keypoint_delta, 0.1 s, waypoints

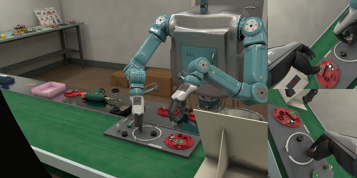R -7 588 1058, 0 100 0, -12 0 -99, 0, tips 15 36 124, 16 57 126, 6 44 67. L 141 504 974, -11 98 -14, 65 18 74, 38, tips 15 -21 124, 24 -73 125, 6 -73 125. Base. Camera 624, -2 36 93, 100 6 0

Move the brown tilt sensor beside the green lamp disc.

R490487537501500505500500496t502515495i502485495m500500497 L501499500502500503496499497t500500500i500500500m500500500 B500500500
